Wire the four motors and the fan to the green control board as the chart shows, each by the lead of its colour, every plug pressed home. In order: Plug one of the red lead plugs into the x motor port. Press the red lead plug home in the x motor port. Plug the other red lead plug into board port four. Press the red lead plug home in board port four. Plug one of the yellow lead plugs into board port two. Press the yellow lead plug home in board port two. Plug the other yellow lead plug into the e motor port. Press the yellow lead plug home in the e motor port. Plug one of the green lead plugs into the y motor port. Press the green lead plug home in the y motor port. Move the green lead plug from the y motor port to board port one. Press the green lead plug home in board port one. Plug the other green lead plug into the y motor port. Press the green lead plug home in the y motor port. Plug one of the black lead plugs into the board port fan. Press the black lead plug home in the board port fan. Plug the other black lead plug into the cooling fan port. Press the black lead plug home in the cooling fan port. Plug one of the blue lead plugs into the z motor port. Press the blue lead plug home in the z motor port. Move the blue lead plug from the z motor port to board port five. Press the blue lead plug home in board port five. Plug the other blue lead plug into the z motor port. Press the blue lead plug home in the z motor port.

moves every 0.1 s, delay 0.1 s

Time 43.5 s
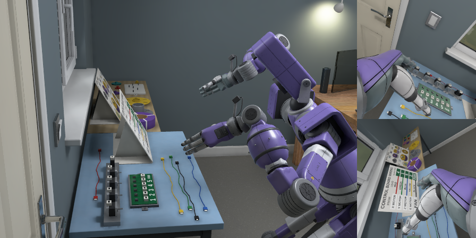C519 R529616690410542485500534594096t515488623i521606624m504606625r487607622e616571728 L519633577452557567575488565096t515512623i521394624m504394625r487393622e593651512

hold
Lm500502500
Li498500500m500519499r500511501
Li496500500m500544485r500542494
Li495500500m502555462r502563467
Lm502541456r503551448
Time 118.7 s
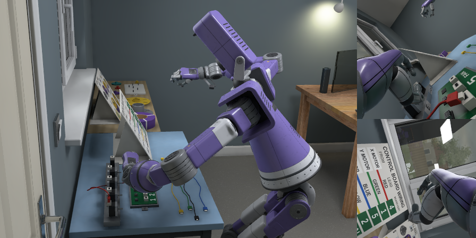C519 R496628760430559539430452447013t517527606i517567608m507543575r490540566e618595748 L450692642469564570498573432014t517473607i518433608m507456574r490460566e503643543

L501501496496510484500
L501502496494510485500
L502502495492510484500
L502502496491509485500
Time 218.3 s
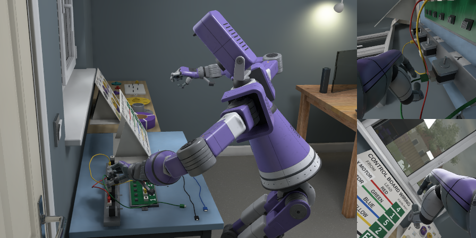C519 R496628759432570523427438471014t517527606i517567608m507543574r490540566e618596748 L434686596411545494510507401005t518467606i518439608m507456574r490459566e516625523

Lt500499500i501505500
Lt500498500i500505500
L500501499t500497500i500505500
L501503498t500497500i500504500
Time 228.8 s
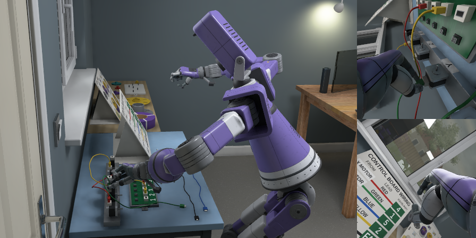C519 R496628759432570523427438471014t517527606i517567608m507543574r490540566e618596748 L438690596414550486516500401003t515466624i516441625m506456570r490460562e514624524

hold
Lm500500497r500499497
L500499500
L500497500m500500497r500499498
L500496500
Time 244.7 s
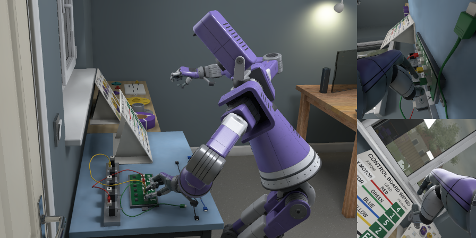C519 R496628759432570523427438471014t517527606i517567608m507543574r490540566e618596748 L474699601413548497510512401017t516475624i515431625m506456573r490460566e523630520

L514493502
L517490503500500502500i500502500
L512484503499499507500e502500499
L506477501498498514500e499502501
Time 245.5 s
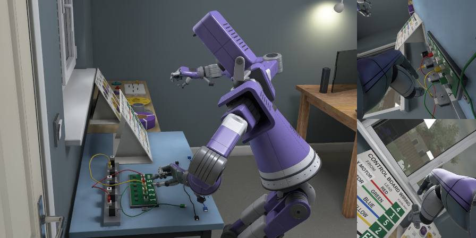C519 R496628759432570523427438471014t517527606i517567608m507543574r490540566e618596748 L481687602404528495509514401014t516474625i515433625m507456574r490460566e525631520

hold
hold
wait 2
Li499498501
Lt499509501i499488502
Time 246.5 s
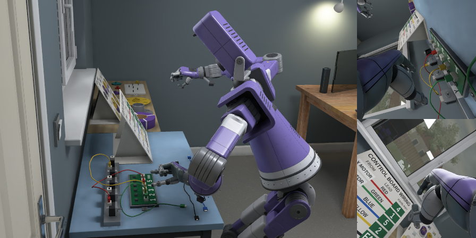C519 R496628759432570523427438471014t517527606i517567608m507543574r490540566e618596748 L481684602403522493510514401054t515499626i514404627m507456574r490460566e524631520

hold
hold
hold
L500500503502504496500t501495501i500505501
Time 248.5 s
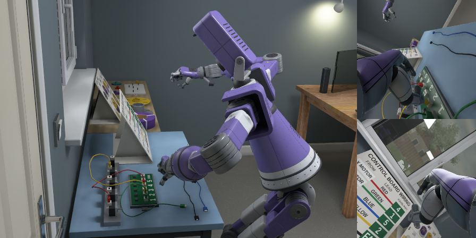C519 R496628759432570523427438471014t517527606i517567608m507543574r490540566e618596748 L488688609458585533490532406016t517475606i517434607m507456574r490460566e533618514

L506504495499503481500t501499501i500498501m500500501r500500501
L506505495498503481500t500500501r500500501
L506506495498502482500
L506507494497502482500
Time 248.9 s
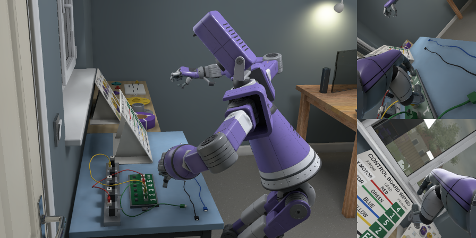C519 R496628759432570523427438471014t517527606i517567608m507543574r490540566e618596748 L491690607483593532495531405014t517473606i518433608m506456574r490460566e531618515

L507507493497503482500
L506508492496503482500
L506510492495503482500
L507511492494503483500
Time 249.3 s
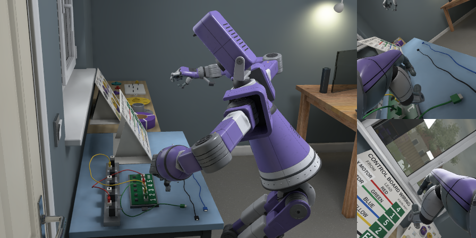C519 R496628759432570523427438471014t517527606i517567608m507543574r490540566e618596748 L495693604509596527499527404014t517473606i518433608m507456575r490460566e527619516

L507512491493503483500
L507514490492503483500
L507515491492504484500
L508516491491504485500
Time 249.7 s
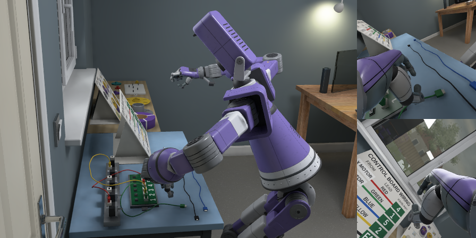C519 R496628759432570523427438471014t517527606i517567608m507543574r490540566e618596748 L499699600533593515500516401014t517473606i518433608m507456575r490460566e521621520

L508517491490505486500
L507517491490505488500
L505514493492504490500
L503508496495502494500
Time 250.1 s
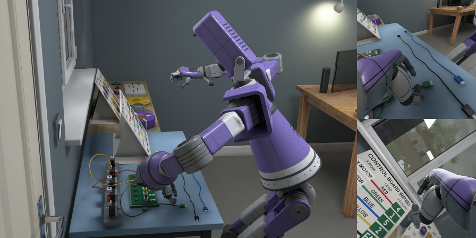C519 R496628759432570523427438471014t517527606i517567608m507543574r490540566e618596748 L502705595550586500495503400014t517473606i518433608m507456575r490460566e514624525

hold
hold
L500500500
L501501500500500501500
L508507502500499503500
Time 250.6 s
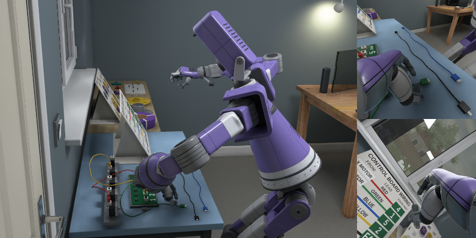C519 R496628759432570523427438471014t517527606i517567608m507543574r490540566e618596748 L503706595553585497494500400014t517473606i518433608m507456575r490460566e512625527

L516512503500499504500
L516514503500499503500
L511513502
L504509501
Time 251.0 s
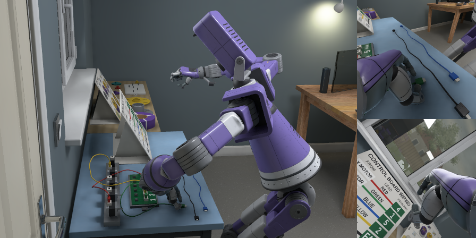C519 R496628759432570523427438471014t517527606i517567608m507543574r490540566e618596748 L508710595550587498495500400014t517473606i518433608m507456575r490460566e513626525

L501506500
L500503500
hold
hold
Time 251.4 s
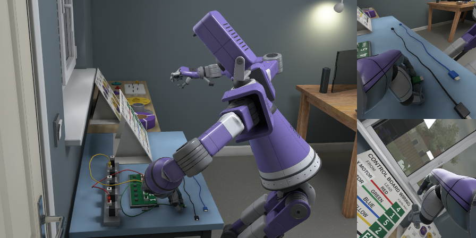C519 R496628759432570523427438471014t517527606i517567608m507543574r490540566e618596748 L509713596550587498495500400014t518473606i518433608m507456575r490460566e513627526

L500503500t500498500i500503500
Lt500495500i500505500
hold
Li500505500
Li500504501
Li500504501
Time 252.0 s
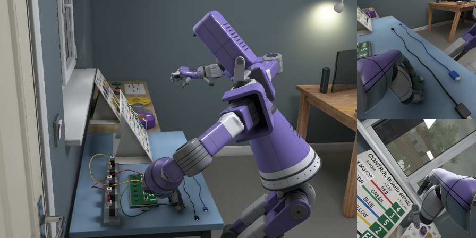C519 R496628759432570523427438471014t517527606i517567608m507543574r490540566e618596748 L509713596550587498496500400008t518469606i518437607m507456575r490460566e513627526

L500499499t499498501i500500501
L501496499t499499499i500502499m500500499
L501491499t500495498i501506497m500500497r500500497
L500487500t501494497i502508497
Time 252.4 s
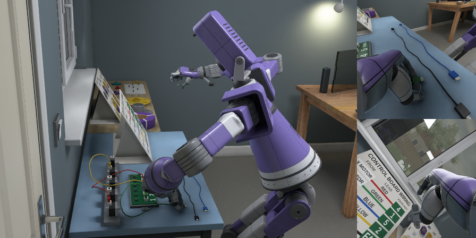C519 R496628759432570523427438471014t517527606i517567608m507543574r490540566e618596748 L509712596550587498495500400006t518468607i518439608m507456574r490460566e514627525

L499485500t501497499i501505499m500500497r500500497
L500484500t500497499m500500497r500500497
L500489500i500504498m500500497
Lm500500497r500500497
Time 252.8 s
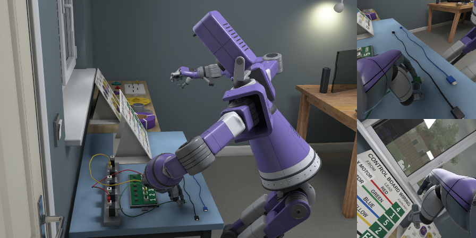C519 R496628759432570523427438471014t517527606i517567608m507543574r490540566e618596748 L509706596549587498496500400005t518468606i519441608m507456570r490460562e515624523

hold
Lm500500497r500499497
hold
Lm500500497
L497494499502497502500t500494497i501507496m500499498r500499499
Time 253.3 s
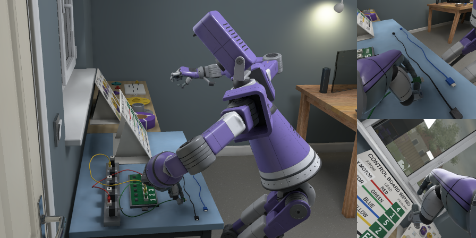C519 R496628759432570523427438471014t517527606i517567608m507543574r490540566e618596748 L509705596550587498495500400005t518467606i518440608m507456566r490459558e516624523

L491485497506493506500t501492496i502508495m500499498
L487478495510490509500r500499499
L486476494511489510500t501491496i502510495m500500499r500499499
L485475494511489512500t501490495
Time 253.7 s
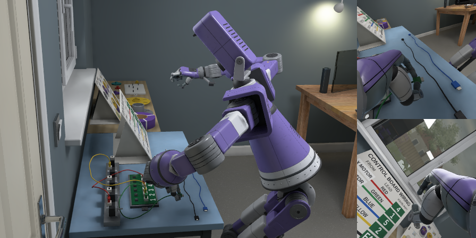C519 R496628759432570523427438471014t517527606i517567608m507543574r490540566e618596748 L505700595543590509503508400005t518467606i519440608m507455564r490458557e522621519

L484475494510490514500t500491496m500500499r500499499
L484475494509490515500
L484476494508491515500t500489495i502512494
L484476494507491516500t501491496i502510495
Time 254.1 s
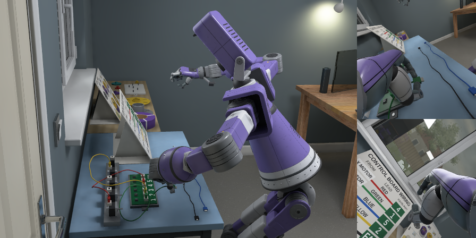C519 R496628759432570523427438471014t517527606i517567608m507543574r490540566e618596748 L497689593520594529516526405005t518467606i518441608m507455563r490457556e534616513

L484476496506492517500
L484476496504493517500
L483478497503493517500
L482479497502493518500
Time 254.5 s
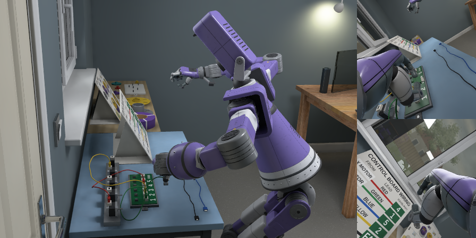C519 R496628759432570523427438471014t517527606i517567608m507543574r490540566e618596748 L489679592494593537518538409005t518467607i519441609m507455563r490457556e544612510

L482480497501494519500
L480481498500494519500
L478483499499493518500
L477487500498493518500
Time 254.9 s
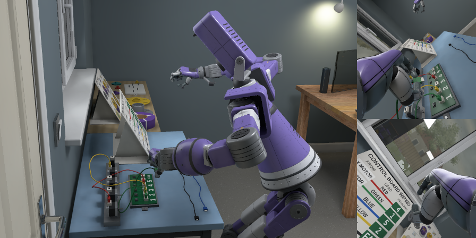C519 R496628759432570523427438471014t517527606i517567608m507543574r490540566e618596748 L481671591470588537516543411005t518467607i519441609m507455563r490457556e550611509

L475490499496494518500
L472494501494494517500t500489494i501511493
L468499502492494517500t500490495i501510494
L465506503491494516500
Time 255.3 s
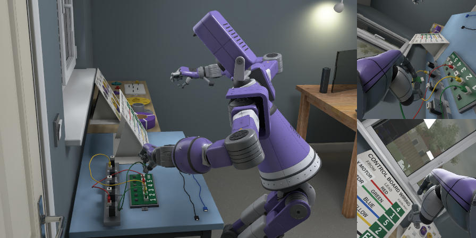C519 R496628759432570523427438471014t517527606i517567608m507543574r490540566e618596748 L468666591443577528513542410005t518467607i518441609m507455563r490457556e549612510

L464510504489494515500t501488494i503512493
L463514505488495514500t501486492i503514491
L463517506486496514500t502484491i503516490
L463520506486496514500t502483490i502517488
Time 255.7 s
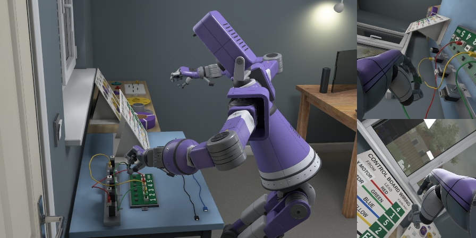C519 R496628759432570523427438471014t517527606i517567608m507543574r490540566e618596748 L452671593426566512512531406004t518467606i520441609m507455563r490457556e537615512

L464522506486496513500t502481489i503519487
L468526506487496511500
L476528504489497508500
L486527502493498505500
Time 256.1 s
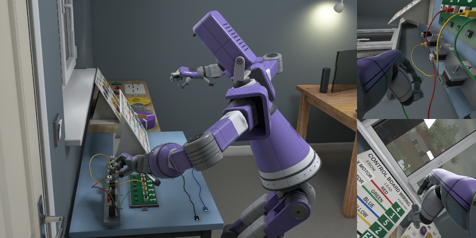C519 R496628759432570523427438471014t517527606i517567608m507543574r490540566e618596748 L438680595415553497513515402005t518467607i518441609m507455563r490457556e521619519

L495523501
L501515500500500500500t501483490i503517489e495505504
L501507500t501487493i502513492r500500499
Lt500491495i501510494m500499499
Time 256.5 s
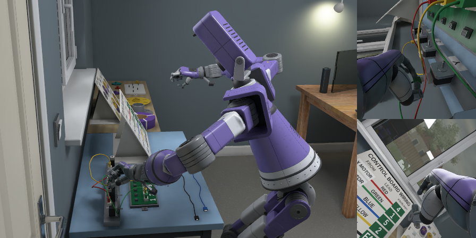C519 R496628759432570523427438471014t517527606i517567608m507543574r490540566e618596748 L435687595414550494513512402005t518467607i519441609m507455563r490457556e515623523

hold
hold
L500501499499502500500m500501501r500500501
L500502499496505500500
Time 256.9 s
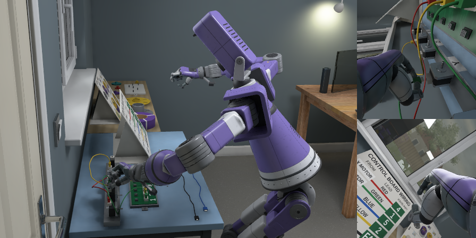C519 R496628759432570523427438471014t517527606i517567608m507543574r490540566e618596748 L435688595414550495513512402005t518467607i518441609m507454562r490457555e515623524

L499503499495505500500
hold
hold
hold
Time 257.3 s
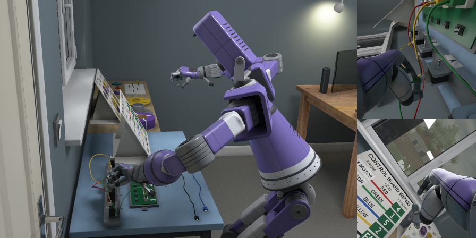C519 R496628759432570523427438471014t517527606i517567608m507543574r490540566e618596748 L435689595413550497508507401005t518467606i518441609m507455563r490457556e515623524

L501500501501499501500
L501500502503498502500
L501502501
L500503500501499501500
L500503500
